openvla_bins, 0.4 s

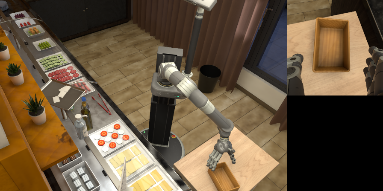R 538 466 1685, 1 96 27, -95 10 -29, 152, tips 0 -93 176, 30 91 178, 0 91 178, -30 90 178. Camera 2512, 4 -71 -70

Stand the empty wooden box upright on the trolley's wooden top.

127 108 116 128 128 128 255 128 128 128 128 128 128 128 128 128 128 128 128
